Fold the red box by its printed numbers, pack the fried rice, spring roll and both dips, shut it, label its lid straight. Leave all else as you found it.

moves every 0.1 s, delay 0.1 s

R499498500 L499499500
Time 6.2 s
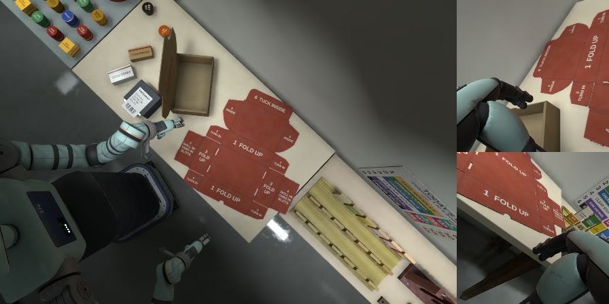C586 R464805177500600500586500551081t513490603i518589604m503590605e424740096 L443773287500600500414500449081t513510603i518411604m503411605e371779264

R499502500 L499502501e499504510
R499510500e499515500 L499510501e497512525
R499518501e498525500 L499519501e497520534
R499522501e499528500 L499523501499500500500e497522537
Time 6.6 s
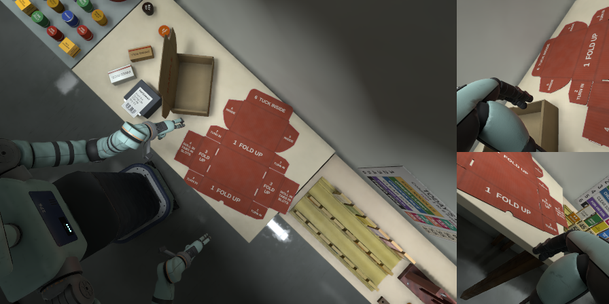C586 R464810177500600500586500551081t513490603i518589604m503590605e423746096 L443778287500600501414500449081t513510603i518411604m503411605e370784274

R499522501e499527500 L499522501e498519538
R499517500e500523500 L498517500e500514537
R498509500e500516499 L498508500e502506538
Re499509499 L498499500500500499500e501494535
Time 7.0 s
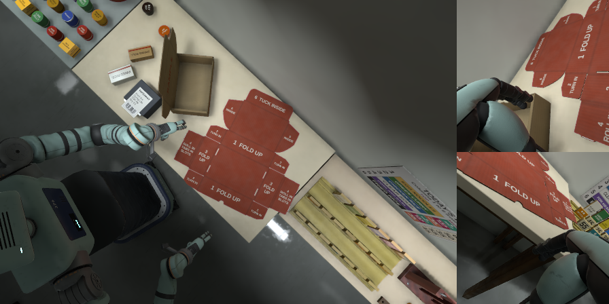C586 R464818177499600500586501551081t513490603i518589604m503590605e423754096 L444786287499600500414500449081t513510603i518411604m503411605e369790286

R499497500 Le499491520
hold
hold
hold
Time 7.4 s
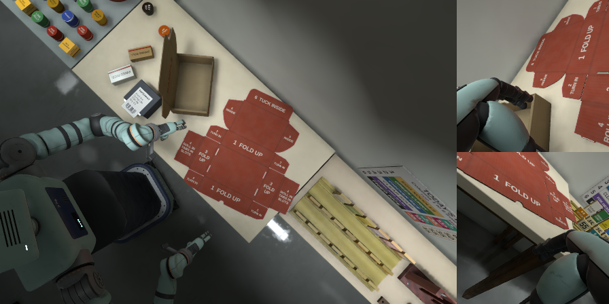C586 R464818177500600500586500551081t513490603i518589604m503590605e423756096 L443785287500600500414500449081t513510603i518411604m503411605e369789295

B500499501
B501493503
L498499500 B501482507
B502471512
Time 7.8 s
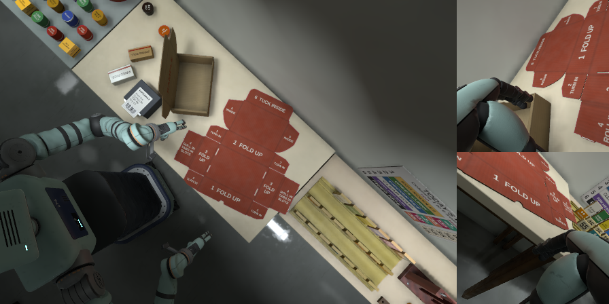C586 R466818176500600499585500552081t513490603i518589604m503590605e426756094 L444786286500600500415500448081t513510603i518411604m503411605e370789292

B503461517
B504453520
B504446523
B505441525
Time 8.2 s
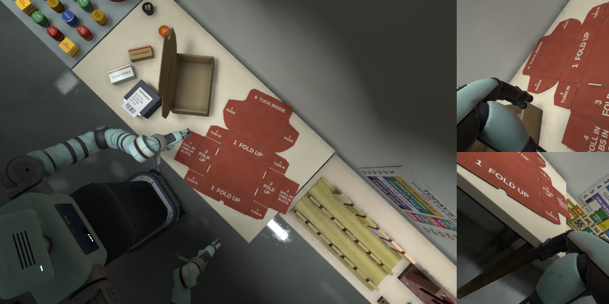C586 R479818167500600500582500557081t513490603i518589604m503590605e444756083 L451786275500600500418500443081t513510603i518411604m503411605e377789278

B506437527
B506435528
B506435528
B505437527
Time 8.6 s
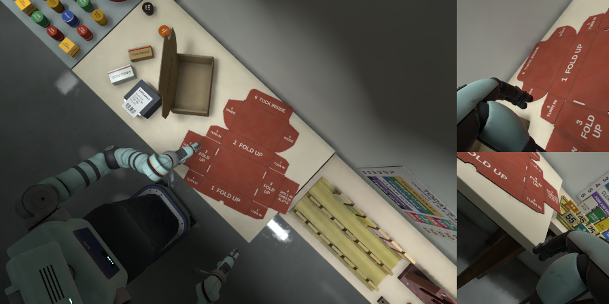C586 R499818156500600500577500564081t513490603i518589604m503590605e471756069 L462786261500600500423500436081t513510603i518411604m503411605e387789258

B505441525
B504447522
B504455519
B503464515
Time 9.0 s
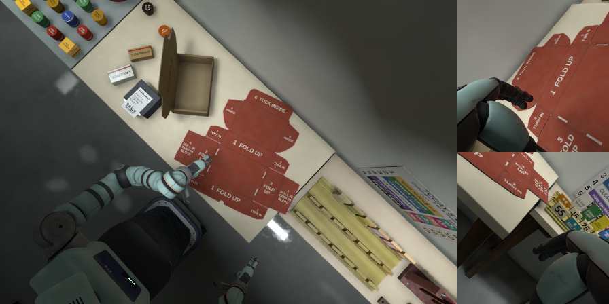C586 R516819147500600500572500569081t513490603i518589604m503590605e494756060 L472786250500600500428500431081t513510603i518411604m503411605e397789242

B502474511
B501484507
hold
hold
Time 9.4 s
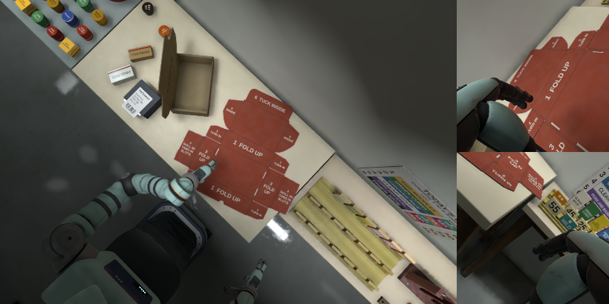C586 R522818145500600500571500571081t513490603i518589604m503590605e502756057 L475786247500600500429500429081t513510603i518411604m503411605e400789237

B500500500
L499499501
L500500503500502501500e495494510
L496502510500504502500e487488523
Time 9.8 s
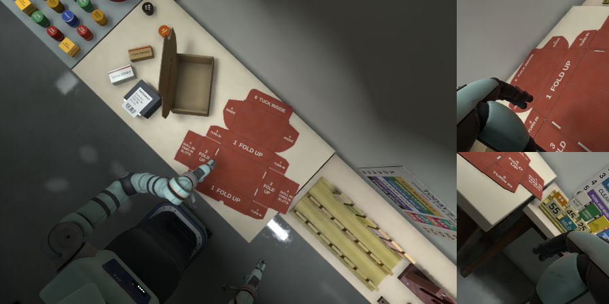C586 R522818145500600500571500571081t513490603i518589604m503590605e502756057 L475786248500600500429500430081t513510603i518411604m503411605e400788238

L490505519500505503500e478481533
L483507527499504504500e470473540
L476505534497503505500e464464542
L471504538495501506500e460459539
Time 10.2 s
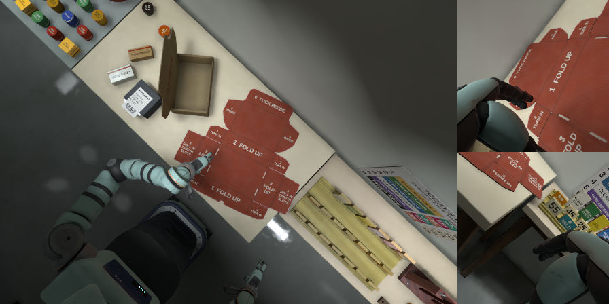C586 R522818146500600500571500571081t513490603i518589604m503590605e502756057 L468789259493600499425494435081t513510603i518411604m503411605e387777255

L468500538494498505500e459457532
L467497536494495503500e461459524
L469494530494495502500e467465516
L476494522496496501500e477475509
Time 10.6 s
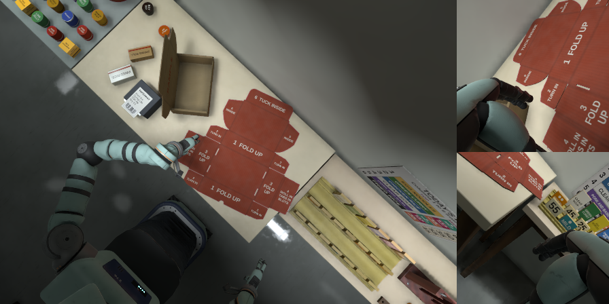C586 R522818146500600500571500571081t513490603i518589604m503590605e502756056 L455789274488599490429484432081t513510603i518411604m503411605e370759266

L487496512498497500500e488487504
L496497504
L499498500
hold
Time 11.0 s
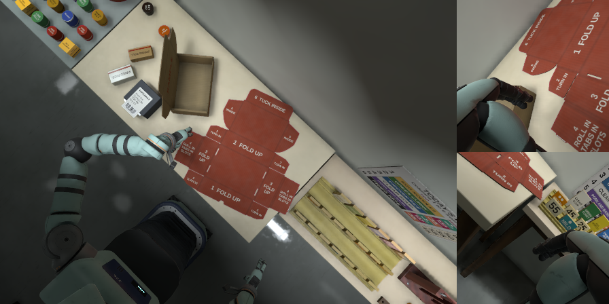C586 R522818146500600500571500571081t513490603i518589604m503590605e502756057 L451788278488598488431483430081t513510603i518411604m503411605e367755267

hold
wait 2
L498498499
hold
L499498499
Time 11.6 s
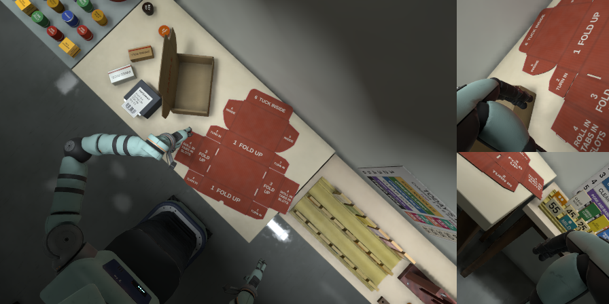C586 R522818146500600500571500571081t513490603i518589604m503590605e502756057 L451788277488599488430483430081t513510603i518411604m503411605e367755267

hold
hold
R505496523499494501500t500501500i500499500m500499500 L501508503
R511493546497489501500t500506501i500494501m500493500 L503518507
R513491556496487501500t500511501i500489501m500488500 L504522509
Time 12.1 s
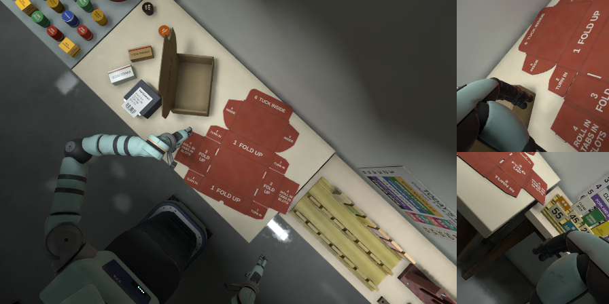C586 R523818152499600498566502575081t513490603i518588605m503589605e504758060 L452790278488599488430483430081t513510603i518411604m503411605e367756267

R512491556497486502500t500515501i500486501m500488500 L504522509
R511491555497486502500t500513500i500488500m500488500 L503521507
R512490555498486501500t500504500i500498500m500499500 L503520506
R512490555498487501500t501516499i500490499m500493499 L503520506
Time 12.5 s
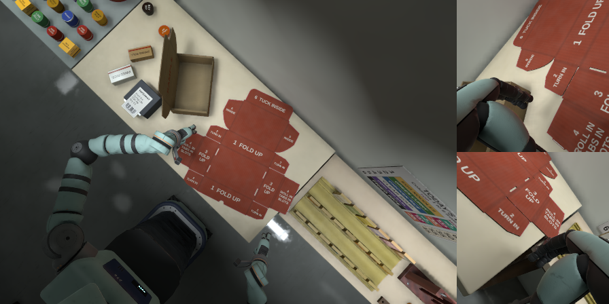C586 R529815177497600492549509587056t513505605i518573606m503575605e514766083 L454801282487598488431482430081t513510603i518411604m503411605e369762265

R513491555497487501500t500502500i500498500m500496500 L503520506
R513492556497487501500t500512499i500493500 L502519505
R513492556498487501500t499495500i500502500 L501518504
R513495554498487501500t500496500 L500517502
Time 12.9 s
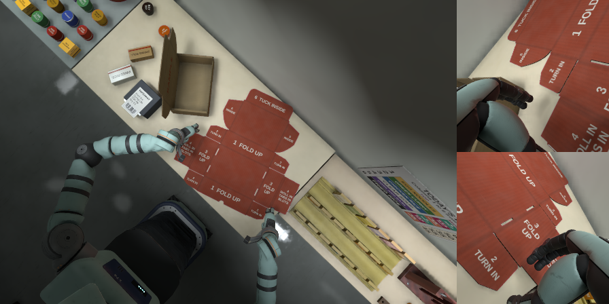C586 R536811205497599486528515595043t513514604i518568605m503571605e519767116 L456811285488598488431482430081t513510603i518411604m503411605e371767263

R511500549498488501500 L500515501
R507515532499492500500t500497500 L500515501
R503528513 L500514499
R501522502 L500507498
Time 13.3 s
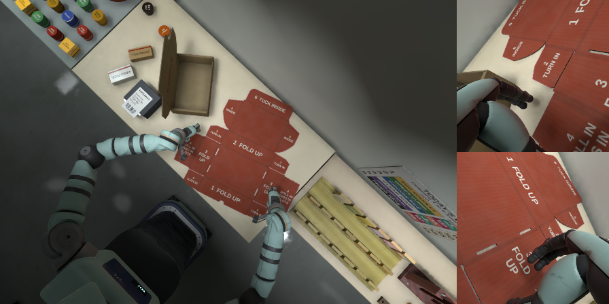C586 R540818220497598482515518597050t513508604i518570605m503570605e514767135 L456819286488598488430482430081t513510603i518411604m503411605e371771261

hold
R500500498 L499498499
R500499498500500500500
R499499499
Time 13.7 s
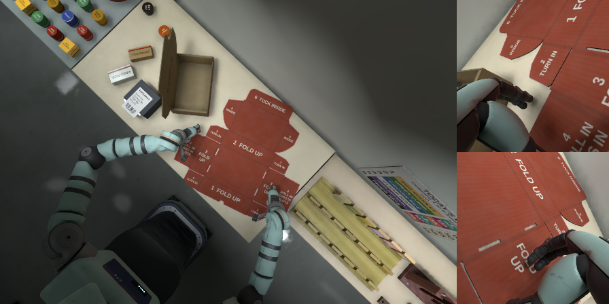C586 R540820219497598483516518597050t513508604i518570605m503570605e514768136 L456819286488599488430483430081t513510603i518411604m503411605e371771261

R499499499 L500499500
R499504498 L500504499
R499508497 L499509498
R499508498 L499510498
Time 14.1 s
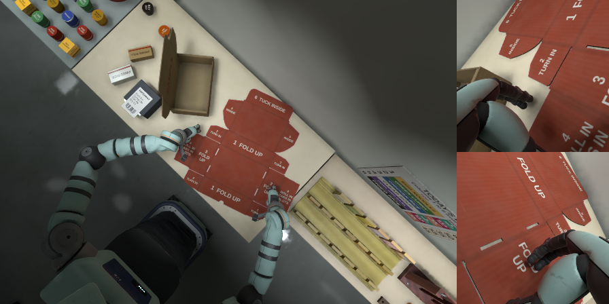C586 R540822219497598483516518597050t513508604i518570605m503570605e513769136 L456822286488598488430483430081t513510603i518411604m503411605e371772261

R499505498 L499507498
R499502499 L499503499
hold
hold
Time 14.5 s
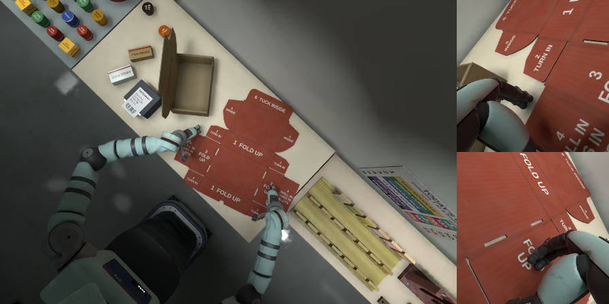C586 R540824219497598483516517597050t513508604i518570605m503570605e513770136 L456824286488599488430483430081t513510603i518411604m504410605e371773260

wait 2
R499498499
Ri500501500m500501500
R499498499
hold
R499498499
hold
R499500499 L498499497m500499501
R498501498 L497498495499501501500
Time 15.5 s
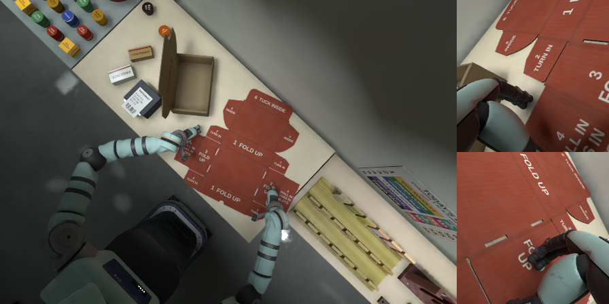C586 R540824219497598483516518597050t513508604i518571605m503571605e513770136 L456824286488599488430483430081t513510603i518411604m504410605e371773260

R489501489500503500500 L494498492499503501500
R480501478500505500500 L490499490500506500500
R475501472500506500500i500499500 L489499489500507500500m500502500
R474501471499506500500m500499500 L489499490499507500500m500503500
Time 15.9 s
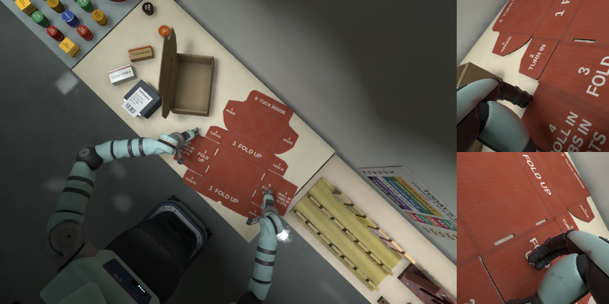C586 R534824214497599484521516596051t513508604i517572605m503571605e514772129 L453824282487599489426483435081t513510603i518411604m503408606e368773260

R475501473499506501500 L490499490499507500500
R475501474499506501500i501498500 L490499490500507501500m500502500
R475501473499506501500i501498501 L490499490500507501500m500502500
R474501473499507501500 L491499490499507500500
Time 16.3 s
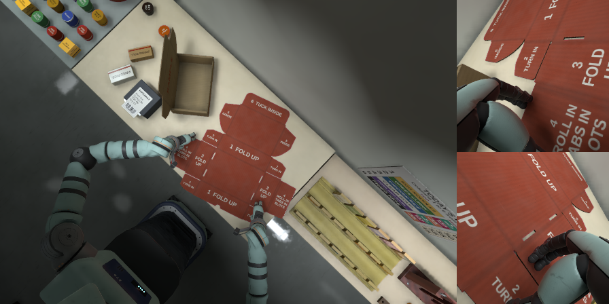C586 R523824202496599485530516594050t513508604i518571605m503570605e515774115 L448824278486599491420483443081t513510603i518411604m503410605e363773260

R473501474499507501500i500498501 L492499489499507500500
R473500474499506501500i500498500m500501500 L492499489500506500500
R475500475498506500500e496506481 L493499491500505500500
R476500477499505500500 L494498493500504500500
